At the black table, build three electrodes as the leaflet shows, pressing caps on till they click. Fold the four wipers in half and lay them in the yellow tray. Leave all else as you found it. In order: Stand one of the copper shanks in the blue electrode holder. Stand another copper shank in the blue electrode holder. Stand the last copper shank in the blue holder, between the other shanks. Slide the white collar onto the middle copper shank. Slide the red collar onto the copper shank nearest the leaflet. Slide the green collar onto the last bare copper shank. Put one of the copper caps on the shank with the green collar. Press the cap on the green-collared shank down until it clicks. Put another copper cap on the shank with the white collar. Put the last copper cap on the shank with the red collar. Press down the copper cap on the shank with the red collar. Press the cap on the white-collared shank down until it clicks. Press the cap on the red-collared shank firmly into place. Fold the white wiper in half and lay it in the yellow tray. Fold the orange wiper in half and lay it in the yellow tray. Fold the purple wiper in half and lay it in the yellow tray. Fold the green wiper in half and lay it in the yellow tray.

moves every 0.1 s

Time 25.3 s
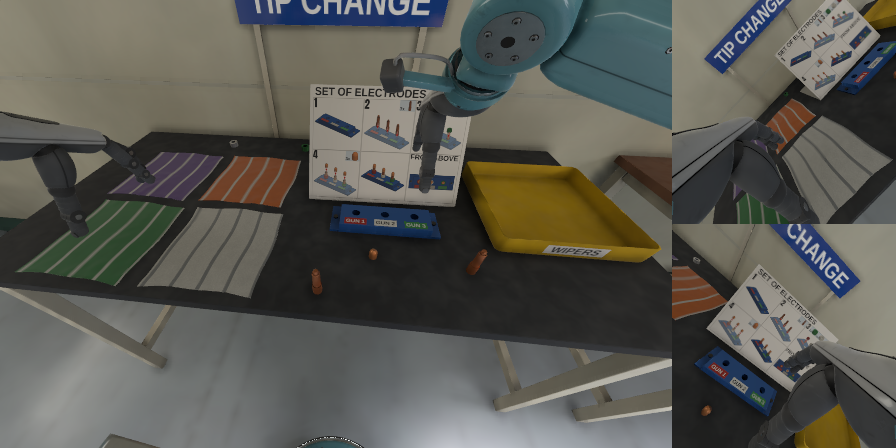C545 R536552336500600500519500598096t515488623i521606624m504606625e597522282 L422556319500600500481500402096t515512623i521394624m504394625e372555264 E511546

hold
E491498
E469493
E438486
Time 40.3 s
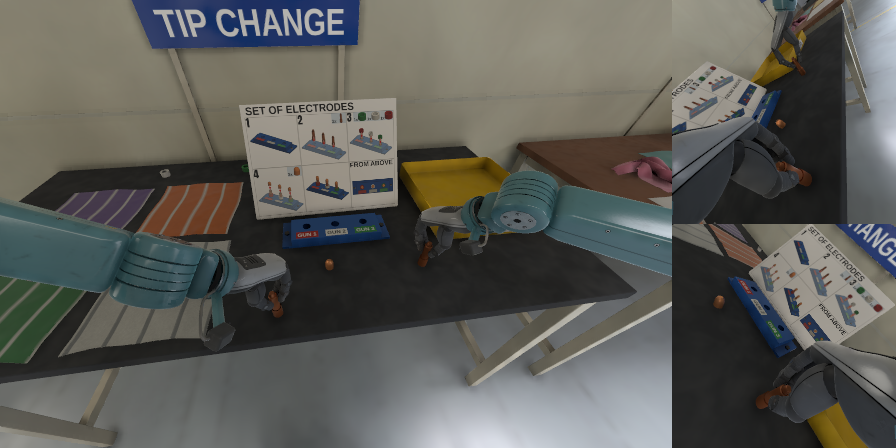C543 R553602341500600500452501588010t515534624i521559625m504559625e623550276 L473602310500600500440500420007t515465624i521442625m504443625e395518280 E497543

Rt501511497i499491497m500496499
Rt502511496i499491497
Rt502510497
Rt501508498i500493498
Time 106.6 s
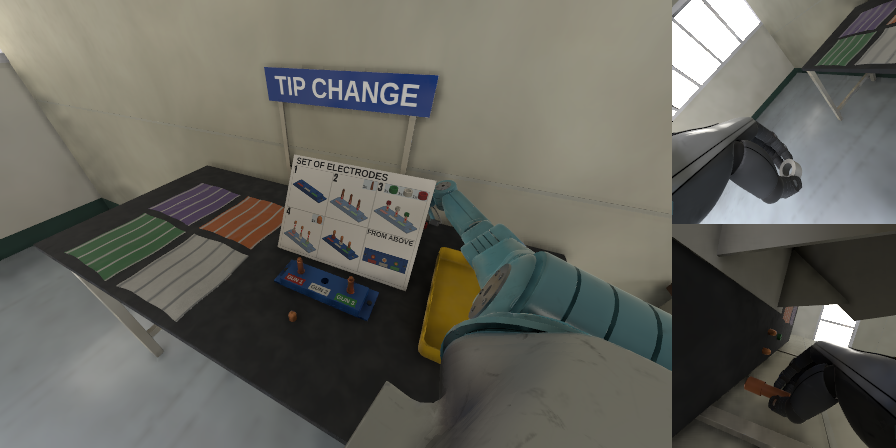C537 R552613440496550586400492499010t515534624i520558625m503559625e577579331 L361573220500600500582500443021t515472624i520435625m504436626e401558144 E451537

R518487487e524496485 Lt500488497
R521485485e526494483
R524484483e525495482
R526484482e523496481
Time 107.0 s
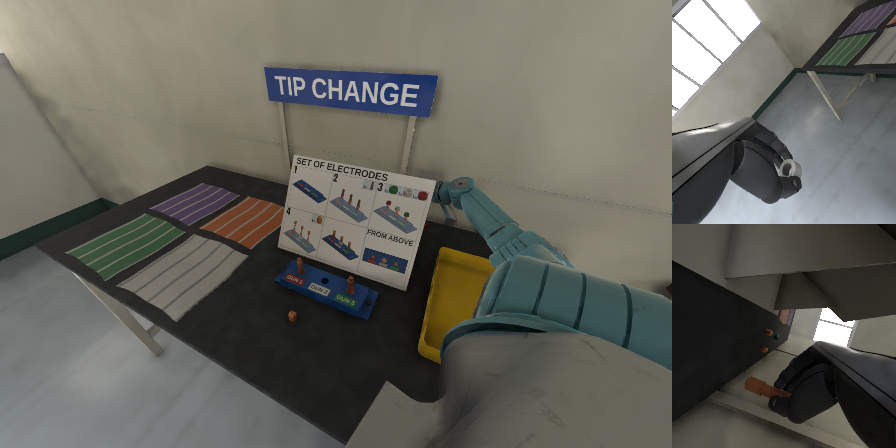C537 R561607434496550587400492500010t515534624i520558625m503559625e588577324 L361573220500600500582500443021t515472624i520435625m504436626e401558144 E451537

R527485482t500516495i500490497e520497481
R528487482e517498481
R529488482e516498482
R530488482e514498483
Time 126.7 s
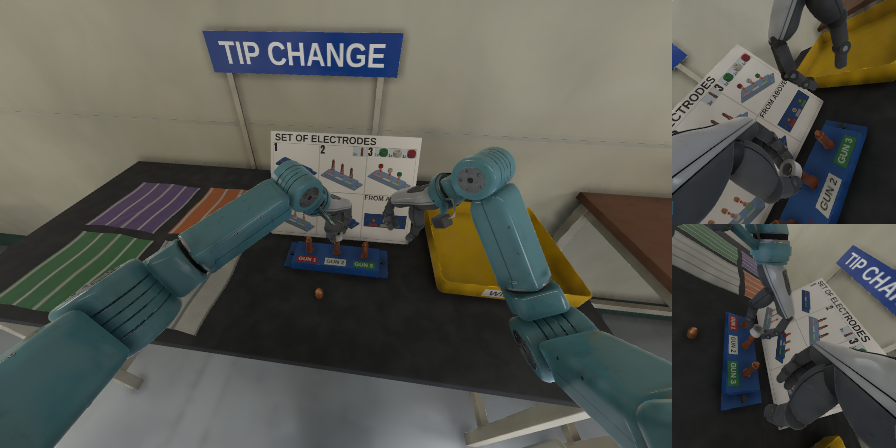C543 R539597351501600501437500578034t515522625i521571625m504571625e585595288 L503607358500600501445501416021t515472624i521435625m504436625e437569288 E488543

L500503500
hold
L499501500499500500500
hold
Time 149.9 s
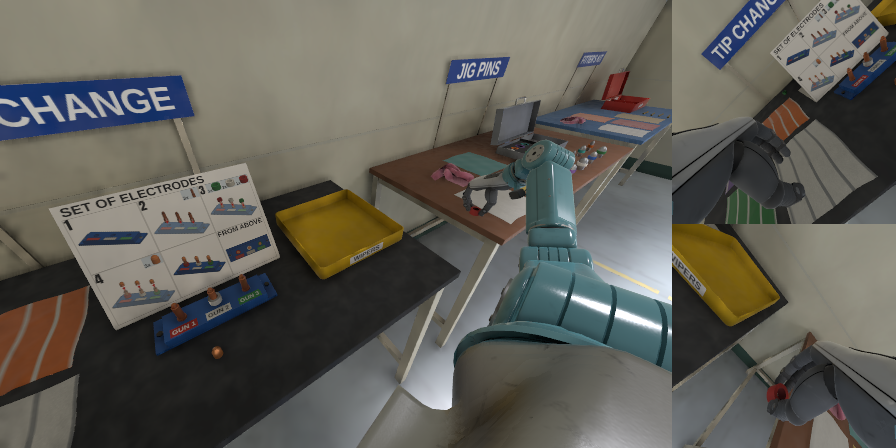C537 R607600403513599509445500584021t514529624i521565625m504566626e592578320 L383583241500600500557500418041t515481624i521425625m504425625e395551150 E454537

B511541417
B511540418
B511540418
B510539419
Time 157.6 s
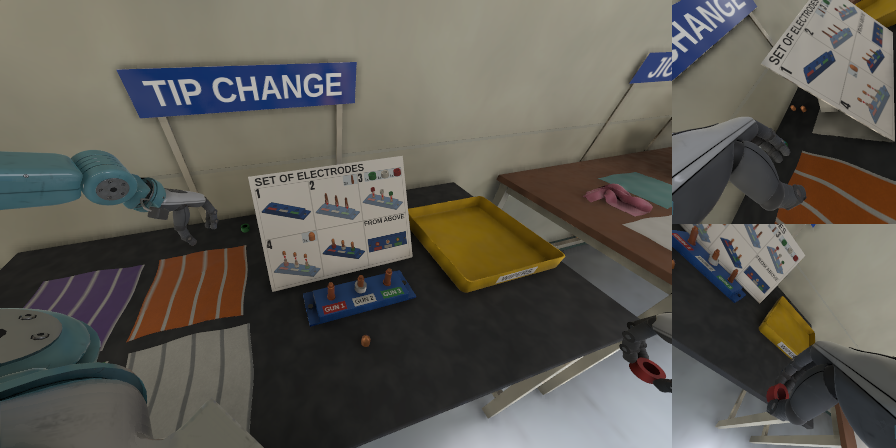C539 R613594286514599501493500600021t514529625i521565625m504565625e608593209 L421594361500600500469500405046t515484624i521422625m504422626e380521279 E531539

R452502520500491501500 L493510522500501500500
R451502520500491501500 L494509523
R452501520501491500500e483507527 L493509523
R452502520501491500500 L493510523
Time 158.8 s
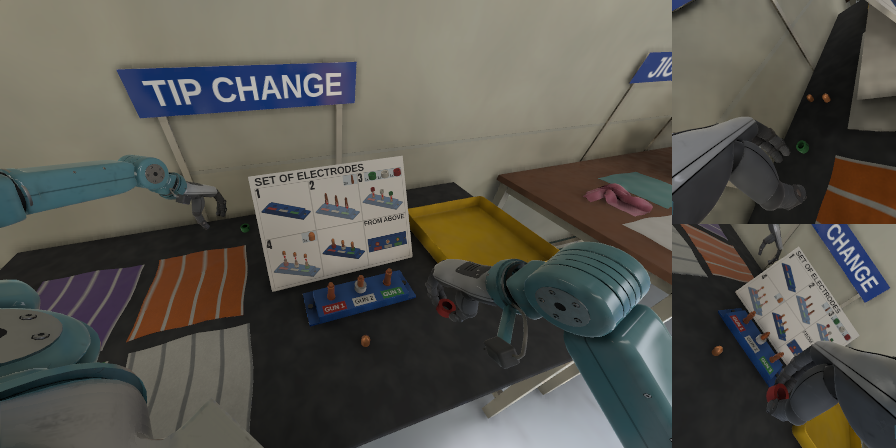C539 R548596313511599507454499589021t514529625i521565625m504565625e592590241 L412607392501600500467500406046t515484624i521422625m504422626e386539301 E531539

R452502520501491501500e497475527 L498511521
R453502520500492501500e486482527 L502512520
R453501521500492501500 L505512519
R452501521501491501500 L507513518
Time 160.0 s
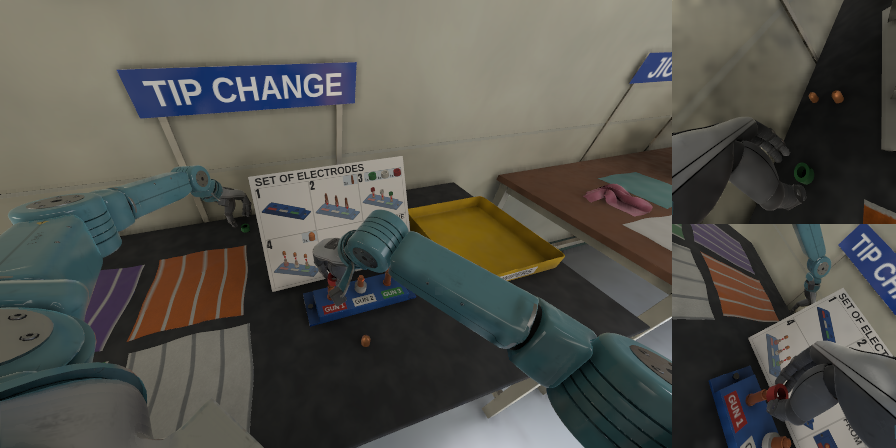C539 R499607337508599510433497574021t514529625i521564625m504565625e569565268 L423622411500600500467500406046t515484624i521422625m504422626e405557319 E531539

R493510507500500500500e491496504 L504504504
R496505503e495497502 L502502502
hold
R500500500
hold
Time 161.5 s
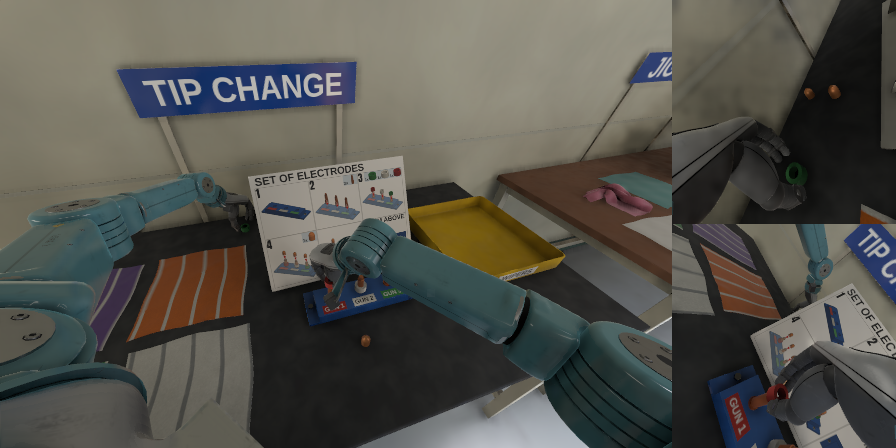C539 R498611338508599511433497574021t514529625i521564625m504565625e567562270 L424628411500600500467500406046t515484624i521422625m504422626e407560321 E531539

R500505500 L500508500
R500504500 L500507500
R500504500 L500506500
R500505500 L500505500
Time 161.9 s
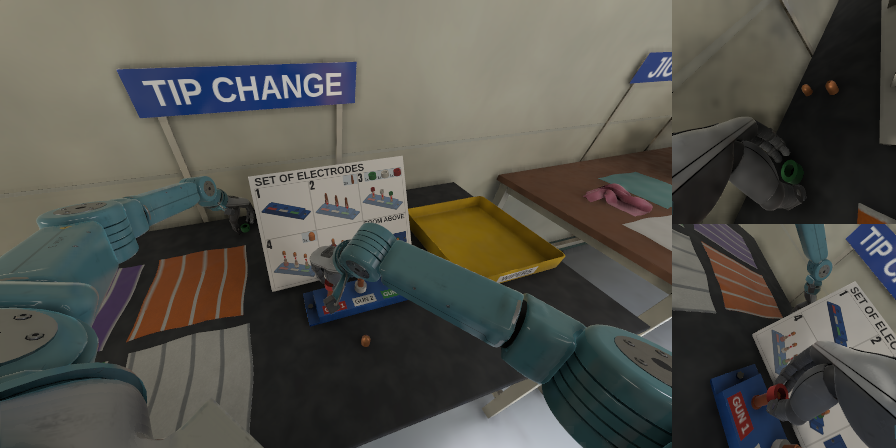C539 R498613338508599511433497574021t514529625i521564625m504565625e567564269 L424630411500600500467500406046t515484624i521422625m504422626e409561321 E531539

R500505500 L500504500
R500505500
R500504500
hold
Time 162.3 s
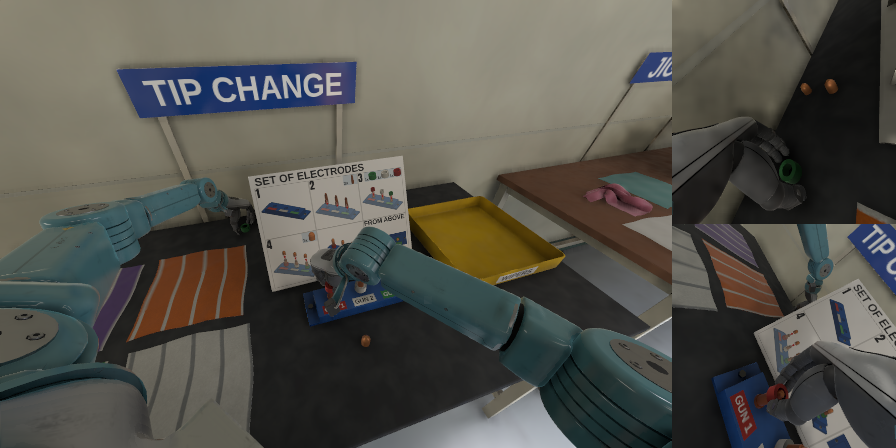C539 R498615338508599511433497574021t514529625i521564625m504565625e566565269 L424631411500600500467500406046t515484624i521422625m504422626e409562321 E531539

hold
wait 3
R500503500 Lt500494500i500505500m500506500
R500506499 Lt500488500i500511500m500512500
R500508499 Lt500488500i500512500m500513500
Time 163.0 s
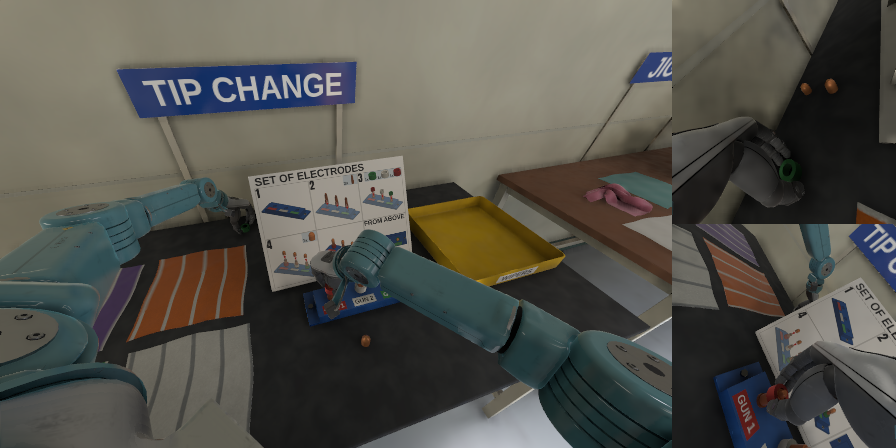C539 R498617338508599511433497574021t514529625i521564625m504565625e566565269 L424631411500600500467500406032t515476624i521429625m504430626e409562321 E531539

R500509500 Lt500490500i500511500m500506499
R500509500 Lt500497500i500505500m500505499
R499508500 Lt501499499i500501499m500502499
R500507500 Lt501492497i500505498m500504499
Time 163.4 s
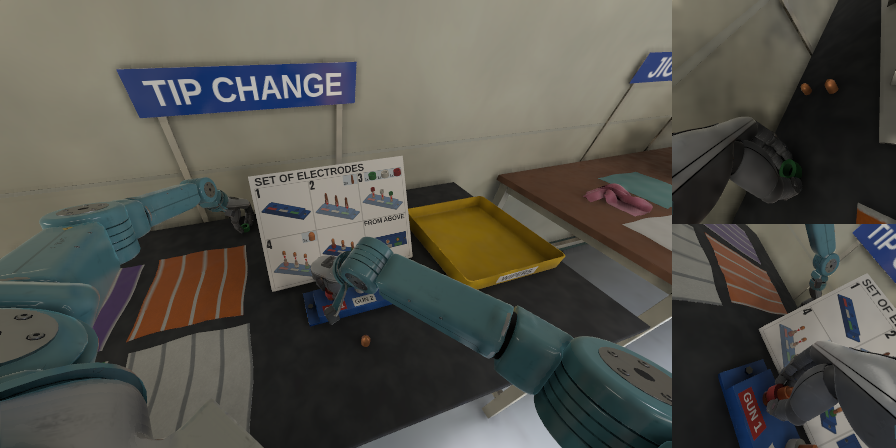C539 R498620338508599511433497574021t514529625i521564625m504565625e565567268 L424631411500600500467500406024t515474625i521434626m504435625e409562321 E531539

R500506500 Lt502484495i499509497m500505498
R500505500 Lt501483495i499510497
R500503500 Li499511497m501506498
R500502500
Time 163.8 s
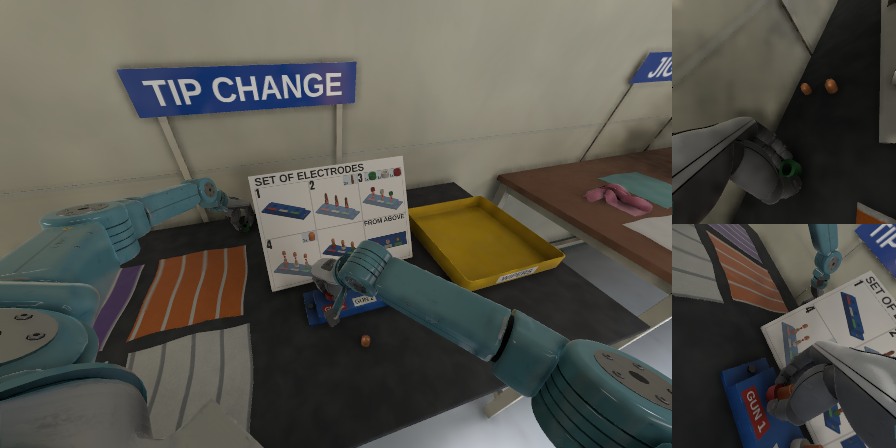C539 R498622338508599511433497574021t514529625i521564625m504565625e565568268 L424631411500600500467500406021t516471623i521435625m504436625e409562321 E531539

hold
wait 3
Rt501509498i500494499m500496499
Rt499500500i500499500m500499500
Rt500499500i500501500m500501500
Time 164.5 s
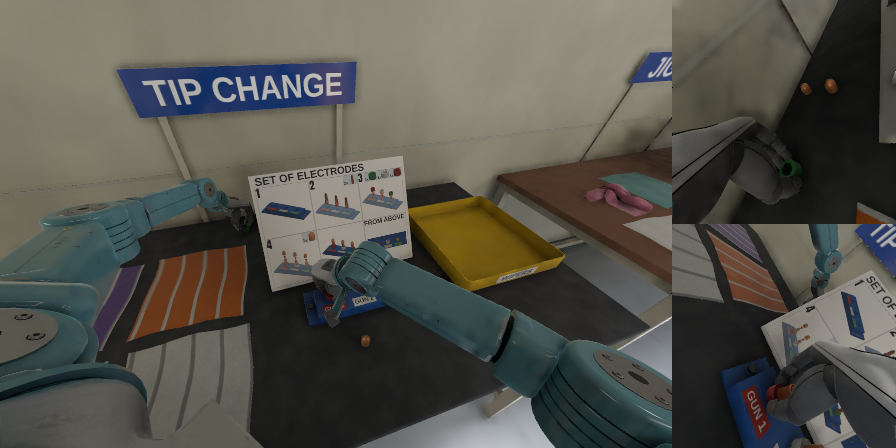C539 R498622338508599511433497574022t514528625i521565626m504566626e565568268 L424631411500600500467500406021t515472623i521435625m504436625e409562321 E531539

Rt500499500i500502500m500502500
Rt500499500i500503500m500503500
Rt500498500i500503500m500503500
Rt501492500i500508500m500508500
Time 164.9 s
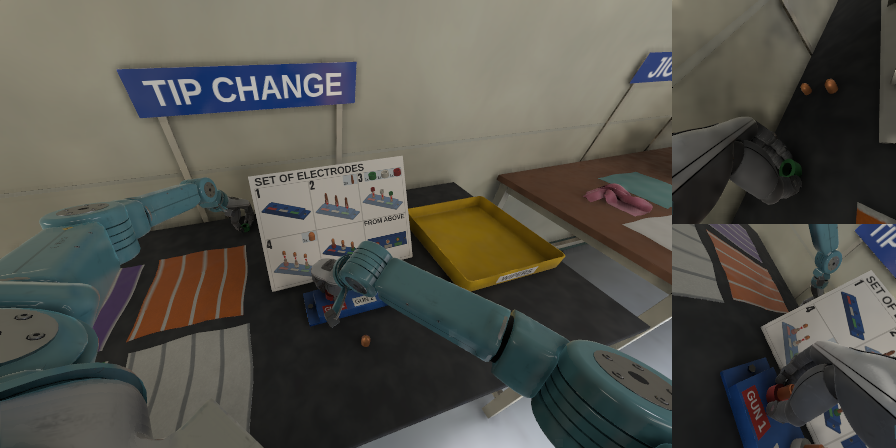C539 R498622338508599511433497574027t514526625i521568626m504569626e565568268 L424631411500600500467500406021t515472623i521435625m504436625e409562321 E531539

hold
hold
hold
hold
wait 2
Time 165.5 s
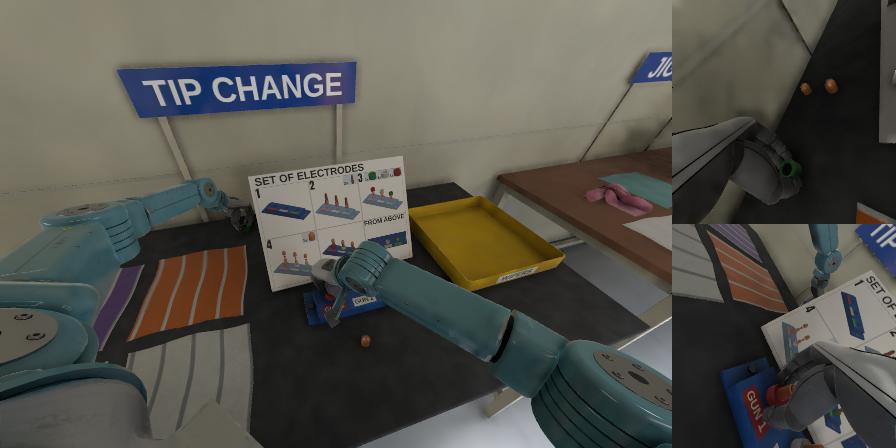C539 R498622338508599511433497574042t515519625i521575626m504576626e565568268 L424631411500600500467500406021t515472623i521435625m504436625e409562321 E531539

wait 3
Lt499485496
hold
hold
R500495500 L500493500
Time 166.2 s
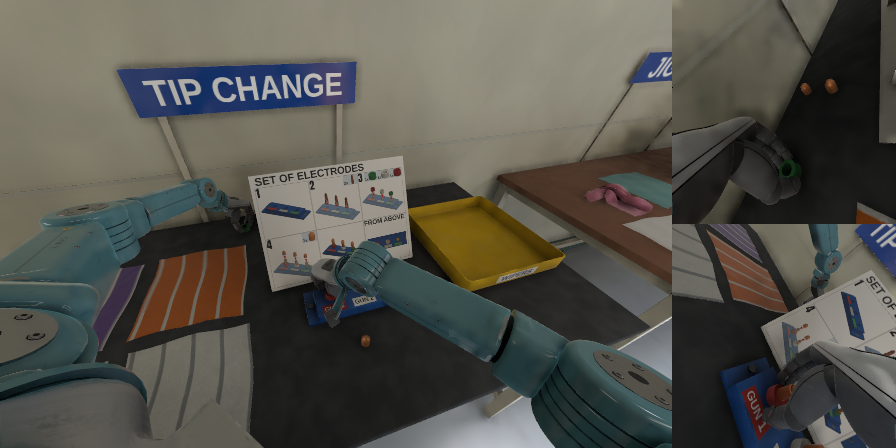C539 R498622338508599511433497574042t515519625i521575626m504576626e565568268 L424631411500600500467500406021t514472624i521435625m504436625e409562321 E531539

R500489500 L500485500
R500484500 L500478500
R500481500 L499474499
R500476500 L497470494
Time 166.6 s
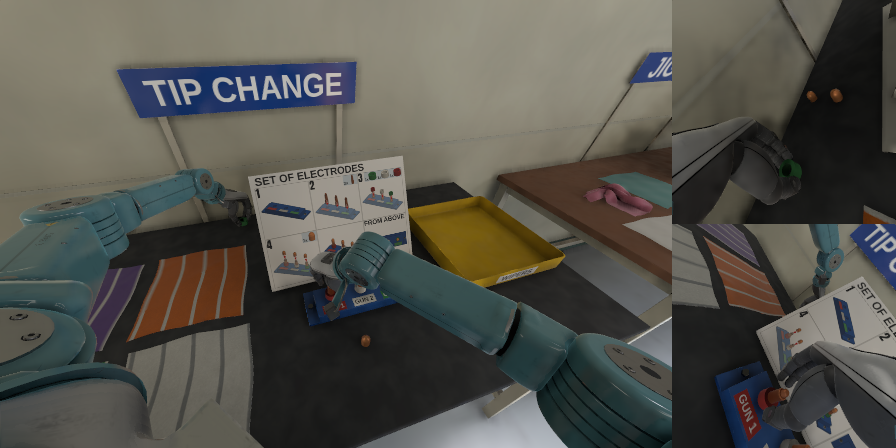C539 R498617338508599512433497574042t515519625i521575626m504576626e566566269 L424624411500600500467500406021t514472624i521435625m504436625e406558320 E531539

R501473499 L493469487
R506472499499499500500e508482503 L487471477t502484495i500510497
R511475498e514478503 L483475467
R519480496498498501500e521479500 L483477462
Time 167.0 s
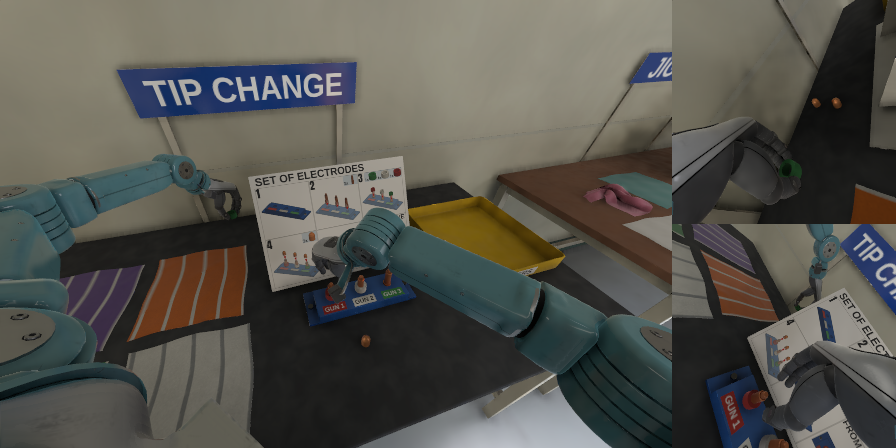C539 R501605338508599511432498574042t515519625i521575626m504576626e570558270 L419610402499600500467500406021t514472623i521435625m504436625e394548311 E531539

R525486494497497502500e525487496 L485479461
R531489494497496502500e528490493 L492481460499503499500
R532490494497496502500e528492491 L501485460499506499500
R533490494497496502500e526494490 L511489460499510499500e487480472
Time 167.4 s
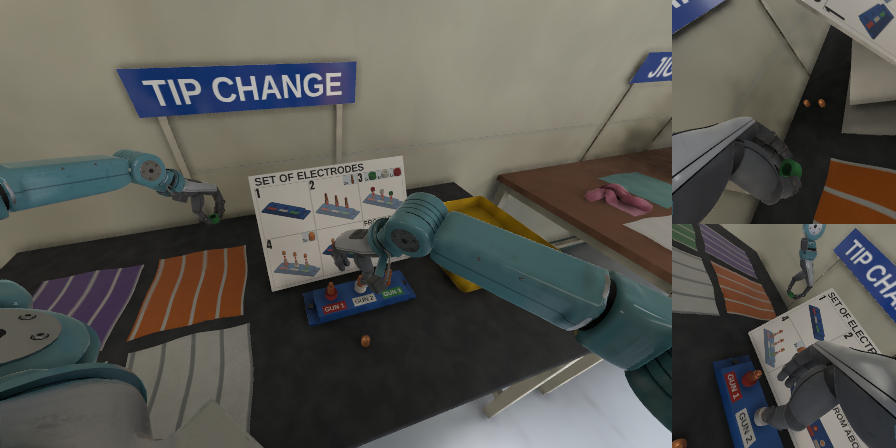C539 R512599335505600507429498570042t515519625i521575626m504576626e582553267 L415602385500600500463500407021t515472623i522435625m504436625e384535297 E531539

R533491493496496502500e524497489 L518491459499513500500
R533491493496496502500e523498488 L523492459500514500500
R533492494497496502500 L525493458500514500500
R533493494497496502500 L525493458499514499500
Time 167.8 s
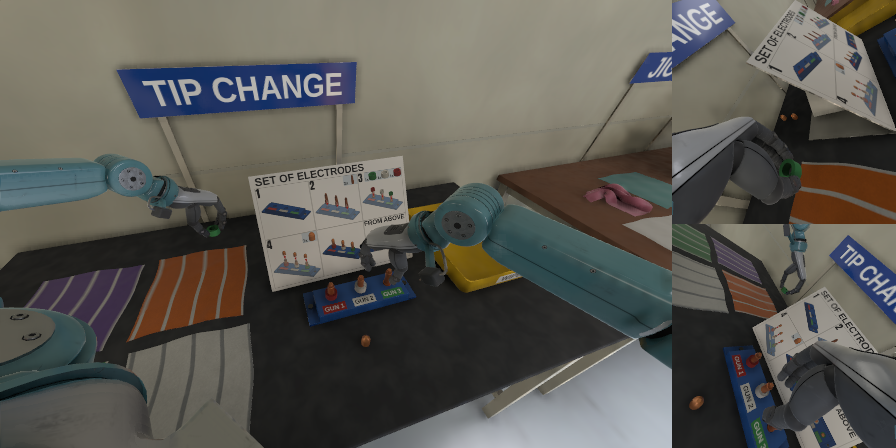C539 R526596332502600503425499566042t515519625i521575626m504576626e592553262 L424599368499600501446500416021t515471623i522435625m504436625e380528287 E531539

R533495495497496502500 L526493459499514499500
R533498496497496501500 L527493462499514499500
R534500498499496500500 L529494466499513500500
R534502498500495500500 L534496473499509500500
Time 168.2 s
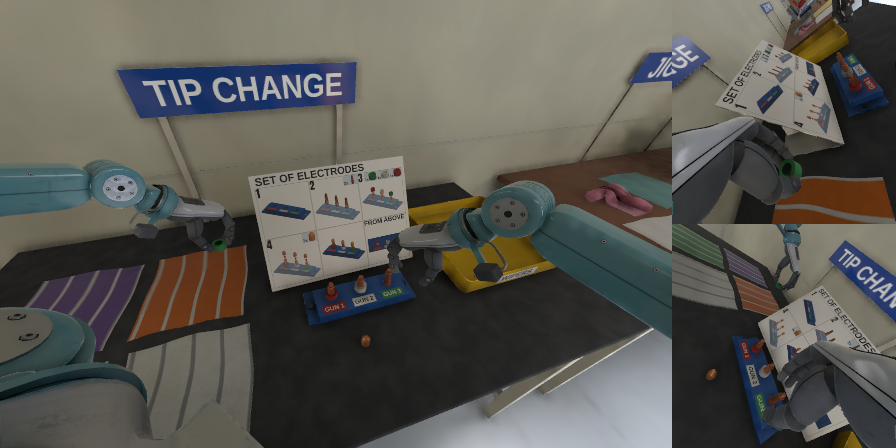C539 R541595330500600500421500561042t515519625i521575626m504576626e599554257 L435596351500600500431500428021t515471623i522435625m504436625e379524280 E531539

R534504499500495500500 L539497481500505500500
R534505499499495499500 L544499489500502499500e504510520
R534504500499495499500 L547500495499500499500
R534504500500496500500 L549500498
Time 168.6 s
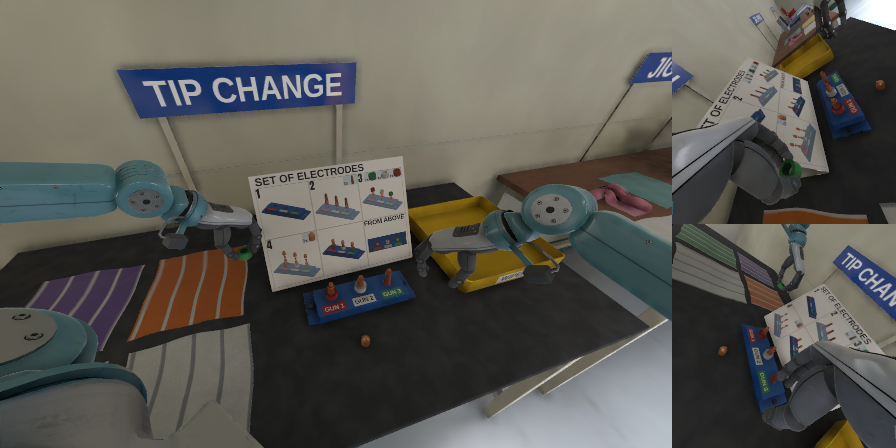C539 R555596330500600500416500555042t515519625i521575626m504576626e603555253 L454595346500600500428500431021t515471623i522435625m504436625e381527287 E531539

R534505499500496500500 L549500498500499500500
R531504499500496500500 L549499499
R527503499500496500500 L549499499500499499500
R522503499500497500500e504496498 L549500499500498499500
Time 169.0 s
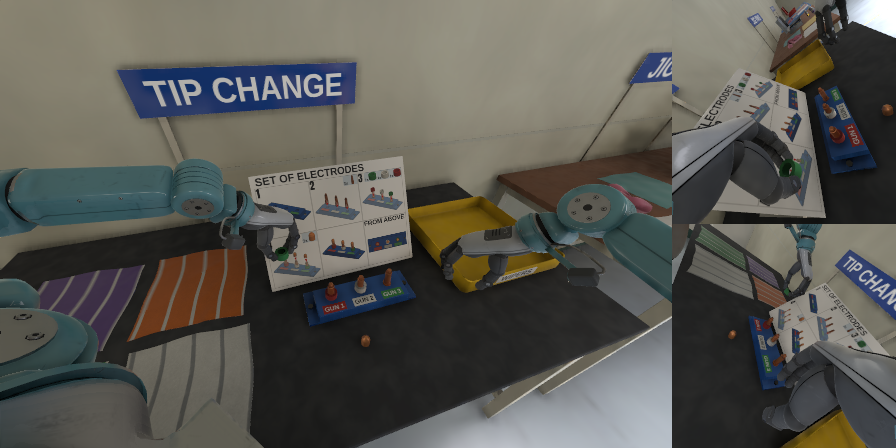C539 R568598330499600500413499550042t515519625i521575626m504576626e605556251 L474595345500600500429500430021t515471623i522435625m504436625e388541304 E531539

R518503500500497499500e502496499 L549500499
R514501500 L549500499
R509500500500499500500 L548501499500499500500
R505500500 L548503500t502485496m500506498e549526529
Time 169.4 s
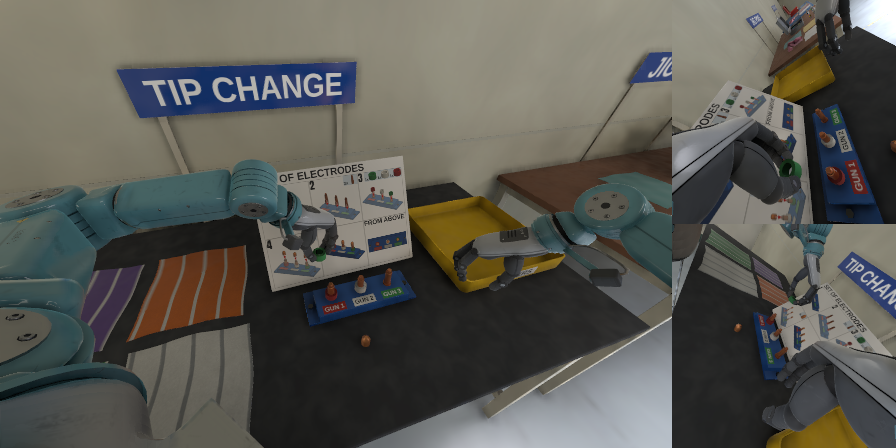C539 R575598329500600500412500547042t515519625i521575626m504576626e606555251 L495595345500600499430500428021t515471623i522435625m504436625e405556320 E531539

L548503502501498500500e550520525
L548505505501498500500e551517521
L548507506e551515516
L548507507500498500500e550512512
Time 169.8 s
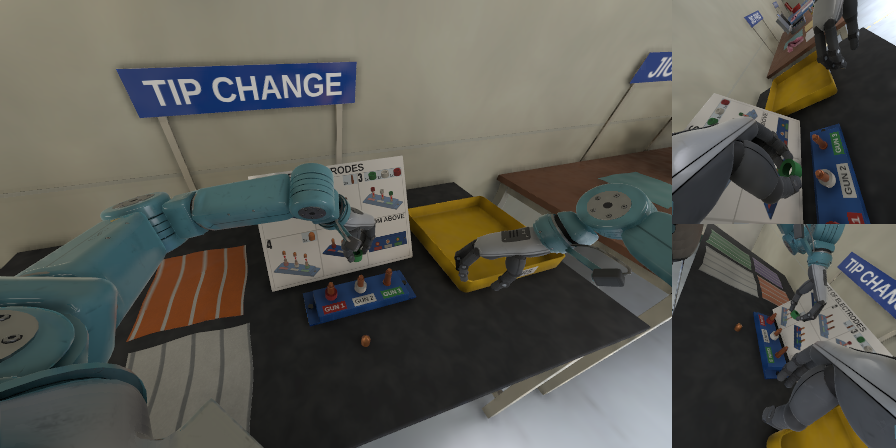C539 R575598329500600500412500547042t515519625i521575626m504576626e606555251 L516597347500600500432499427021t515472624i522435625m504436625e427563330 E531539

R500500500 L546507507
L539509506501498499500
L530512505
L518516503
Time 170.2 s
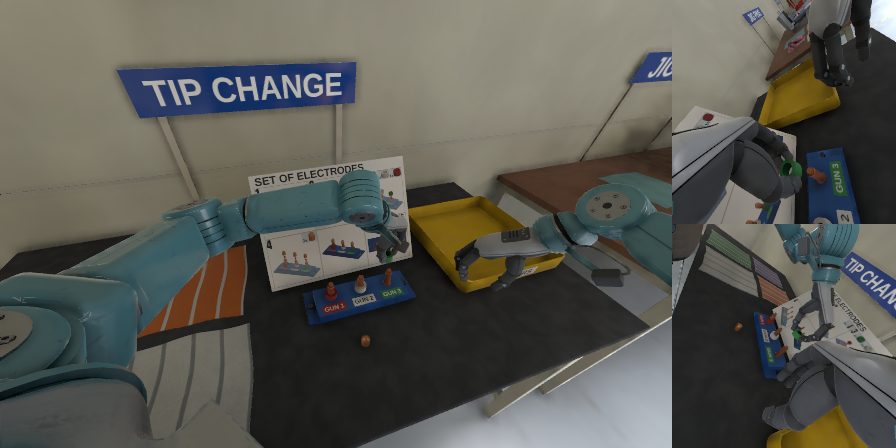C539 R575599329500600500412500547042t515519625i521575626m504576626e605555251 L533601349500600500434500425021t515472624i522435625m504436625e444567332 E531539

L507519501500500500500
L502518500
L500514500
L500508500
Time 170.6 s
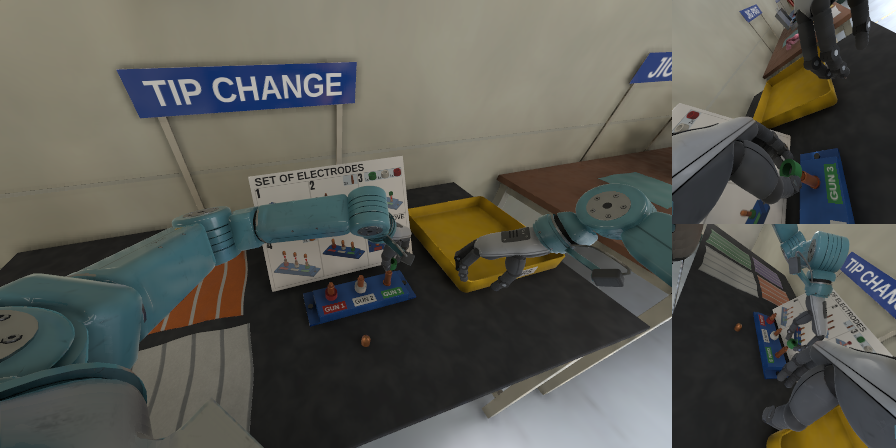C539 R575599329500600500412500547042t515519625i521575626m504576626e606555251 L535608349500600500434500425021t515472624i522435625m504436625e446571331 E531539

hold
hold
hold
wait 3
L500500499502500501500
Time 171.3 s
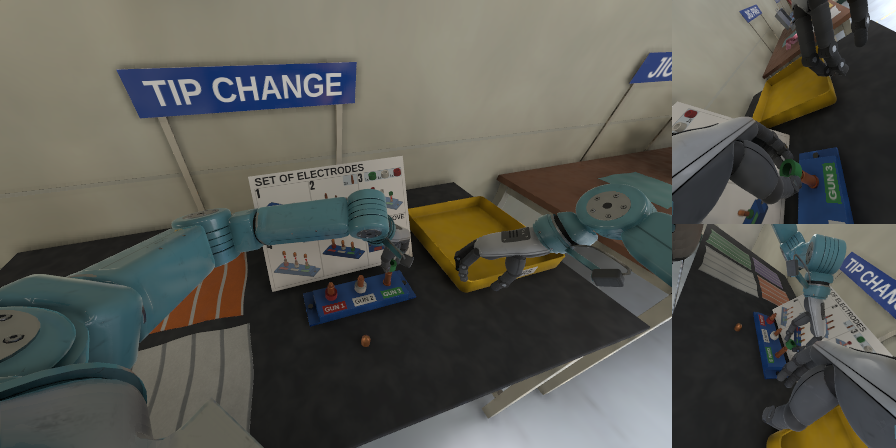C539 R575599329500600500412500547042t515519625i521575626m504576626e606555251 L535609350500600500434500425021t515472624i522435625m504436625e446571330 E531539

L500502499503500501500
L501503499
L500505499
L500505500
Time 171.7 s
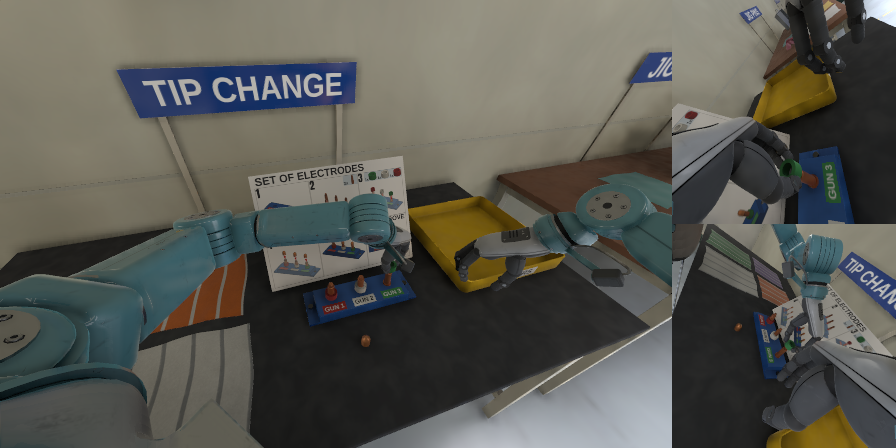C539 R575599329500600500412500547042t515519625i521575626m504576626e606555251 L535610349499600502434501425021t515472624i522435625m504436625e446572330 E531539

L500506500
L500506500
L500505500
L500504500
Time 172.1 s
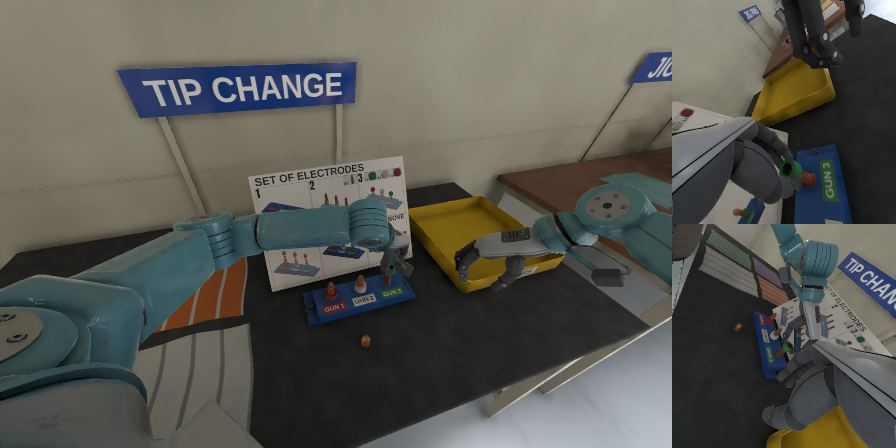C539 R575599329500600500412500547042t515519625i521575626m504576626e606555251 L535612349499600502434501425021t515472624i522435625m504436625e446573330 E531539

L500505499
L500505499
L500504500
L500504501
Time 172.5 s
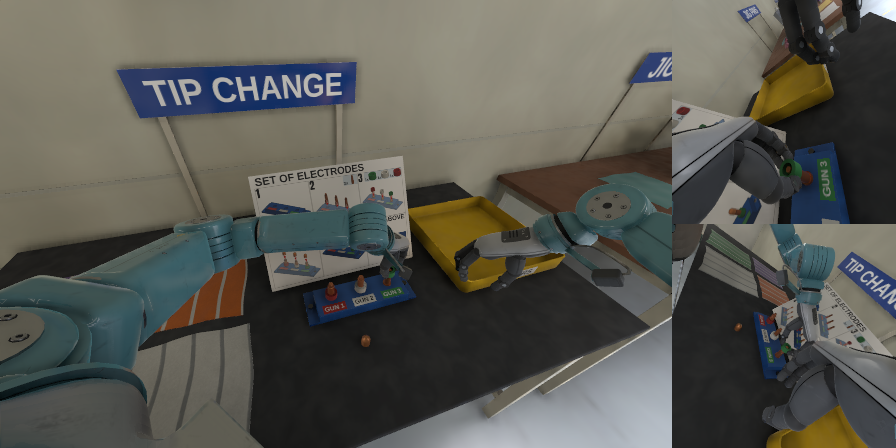C539 R575599329500600500412500547042t515519625i521575626m504576626e606555251 L535614349499600502434501425021t515472624i522435625m504436625e446574329 E531539

L500504500
L500502500
hold
hold
L500503500
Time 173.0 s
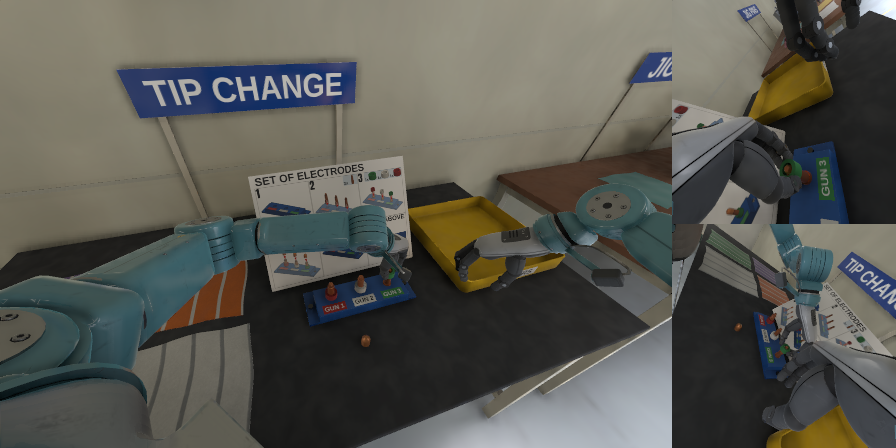C539 R575599329500600500412500547042t515519625i521575626m504576626e606555251 L535615349499600502434501425021t515472624i522435625m504436625e446574329 E531539

L500506500
L500508500
L501509500
L501509500
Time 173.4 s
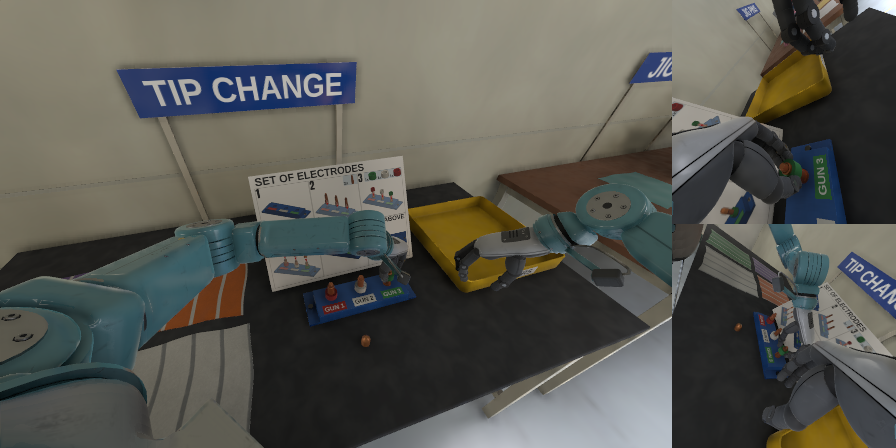C539 R575599329500600500412500547042t515519625i521575626m504576626e606555251 L535618349499600502434501425021t515472624i522435625m504436625e446575328 E531539

L500508500
L499507500
L500506500
L500505500
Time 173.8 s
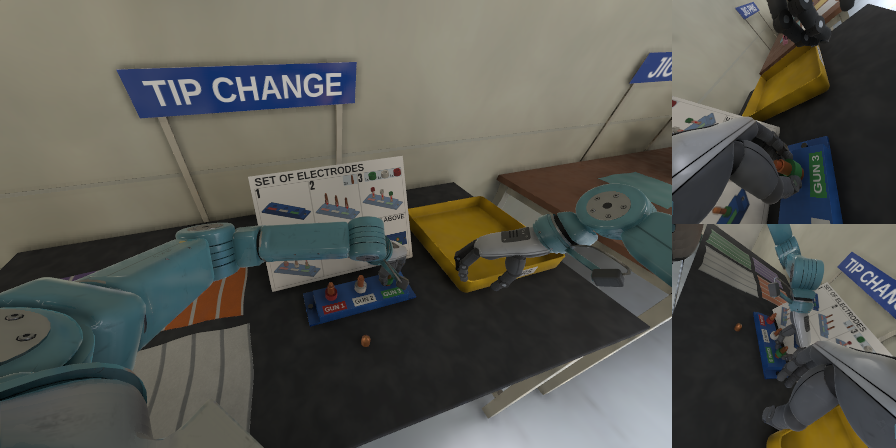C539 R575598329500600500412500547042t515519625i521575626m504576626e606555251 L535621349499600502434501425021t515472624i522435625m504436625e446577328 E531539

L500503500
L500502500t500485496i499511497m500505499e501497502
hold
hold
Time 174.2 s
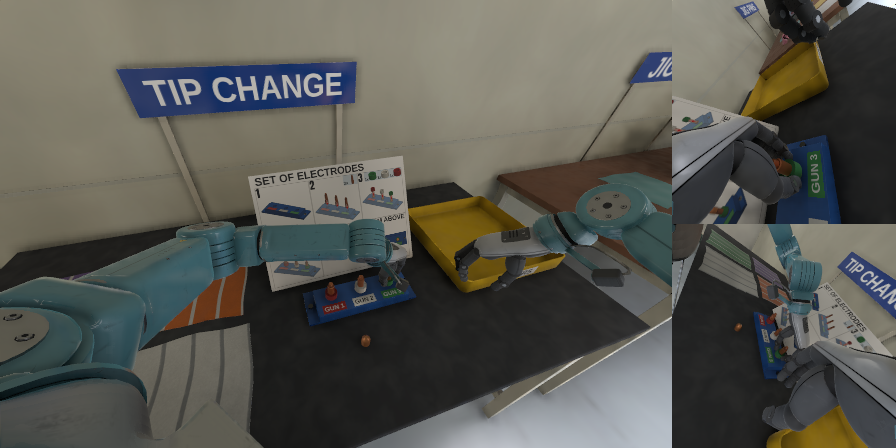C539 R575598329500600500412500547042t515519625i521575626m504576626e606555251 L535622349499600502434501425021t515472624i521435625m504436626e446576328 E531539

hold
hold
Lt500492498i500505498m500503499
Lt501500500i500500501m500501500
Lt500501500i500499500m500499500
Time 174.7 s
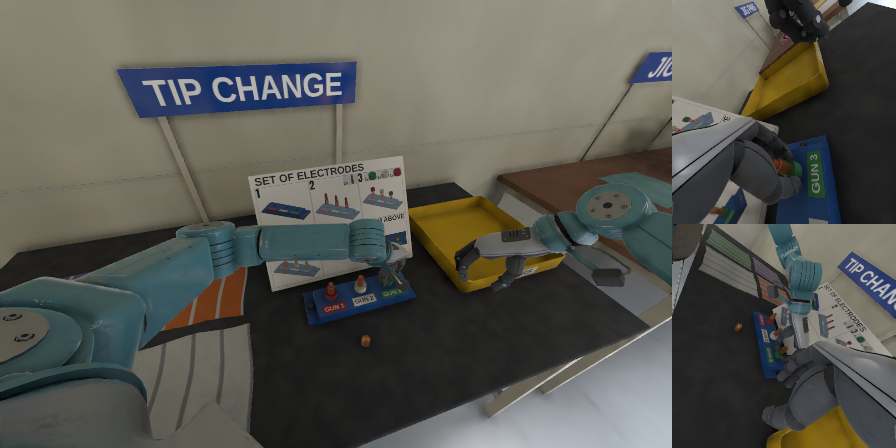C539 R575598329500600500412500547042t515519625i521575626m504576626e606555251 L535622349499600502434501425022t515473624i522435625m503436626e446576328 E531539

Lt500501500i500498500m500498500
Lt500502500m500497500
Lt500502500i500497500m500497500
Lt500507500i500493500m500492500
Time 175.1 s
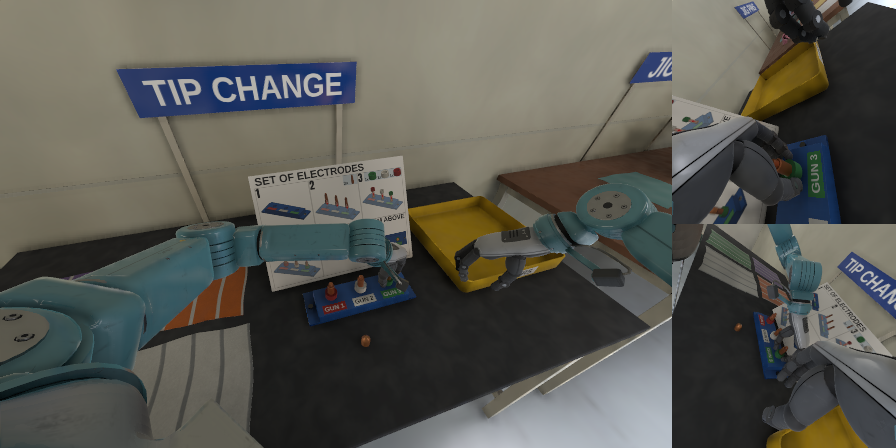C539 R575598329500600500412500547042t515519625i521575626m504576626e606555251 L535622349499600502434501425027t515475624i522433625m503433626e446576328 E531539

Lt500505500
hold
Lm501498499
hold
hold
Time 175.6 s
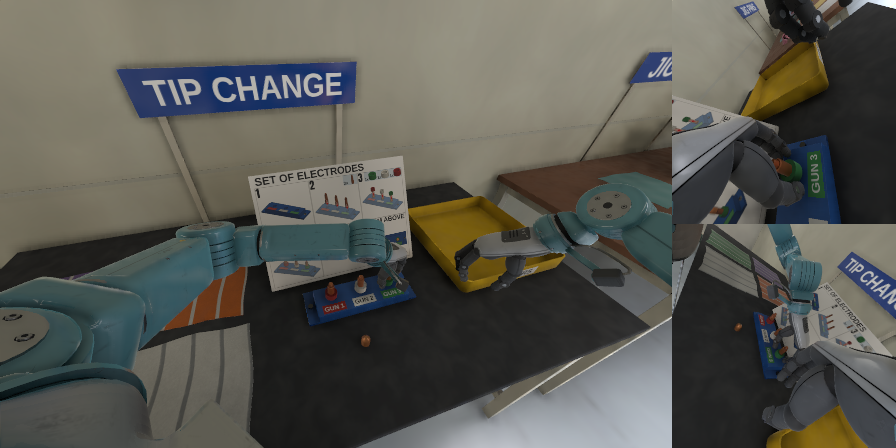C539 R575598329500600500412500547042t515519625i521575626m504576626e606555251 L535622349499600502434501425039t515480624i521426625m504426625e446576328 E531539

hold
Lt500501500
Li499500500
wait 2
Rt500502500i500498500m500497500 L500494500
L500487500
L500480500
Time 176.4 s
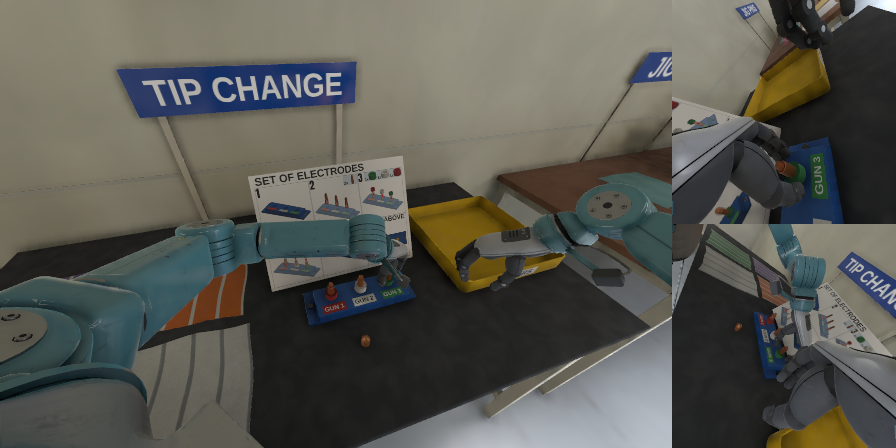C539 R575598329500600500412500547039t515520625i521574626m504574626e606555251 L535620349499600502434501425040t515480624i521426625m504426625e446575329 E531539

L500476500
L499470500
L498467500
L492469498
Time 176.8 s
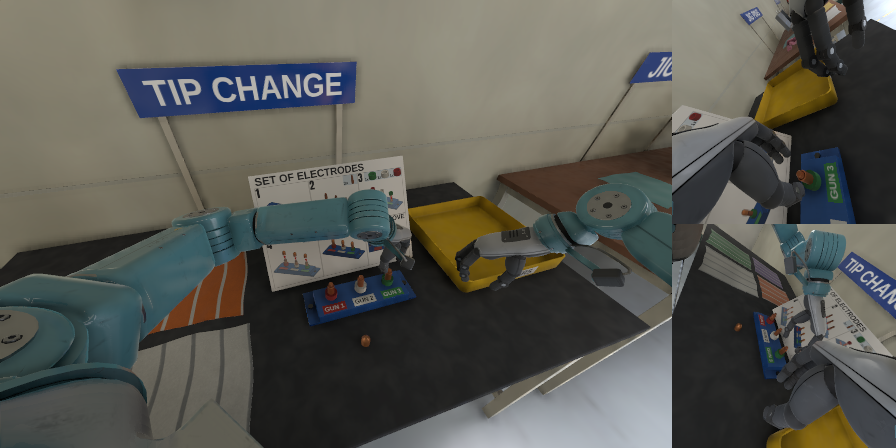C539 R575598329500600500412500547037t515521625i521573626m504573626e606555251 L534606349499600503434501425040t515480624i521426625m504426625e446571331 E531539

R499500500 L483475497500501501500
R495501499500501500500 L471484494499502501500
R489503497500503500500 L463492492499502500500
R484505495500504500500 L459496491499503500500
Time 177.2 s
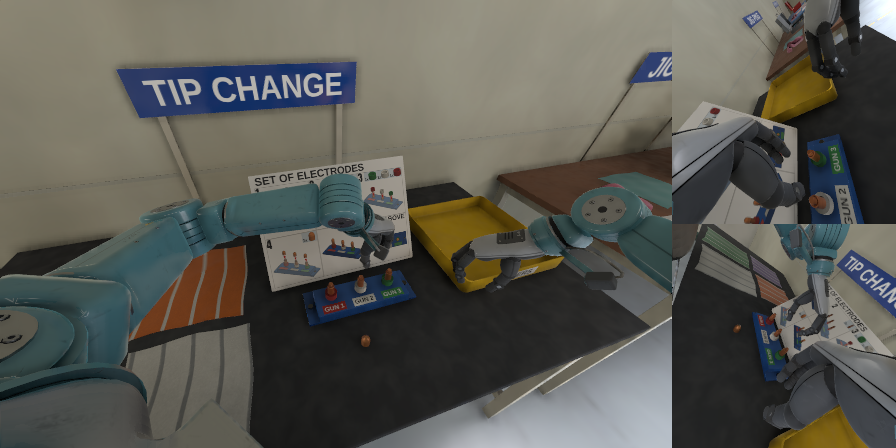C539 R573599329500600500413500549037t515521625i521573626m504573626e606556250 L524600347499600502433501426040t515480624i521426625m504426625e435567331 E531539

R480505495500505500500 L458497491499503500500e454488491
R476506494500506500500 L458497492499503500500e454484488
R472508493500508500500 L459498492499503500500
R468508492500509500500 L459497491499503500500
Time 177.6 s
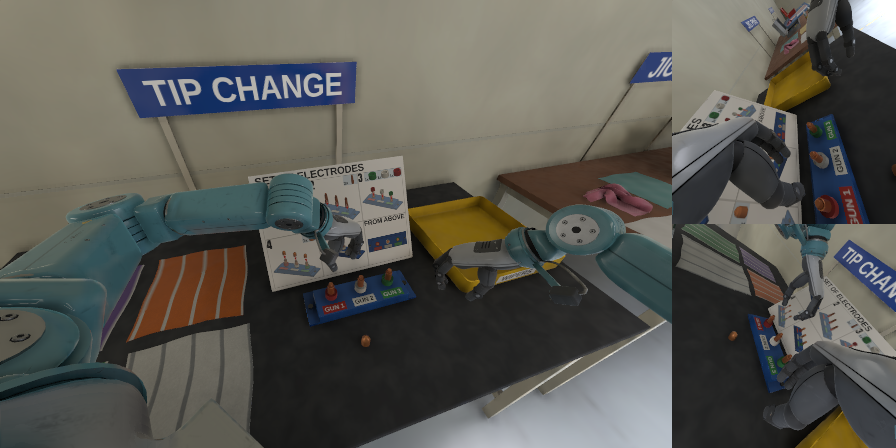C539 R561602326500600500419500558037t515521625i521573626m504573626e607558248 L504599342500600502429501430040t515480624i521426625m504426625e416561325 E531539

R466509491500509500500 L458496491499503500500
R465509491500509501500 L458496491499503500500
R465509491500509501500 L459497491499503500500
R465509491500509500500e495501505 L463498492
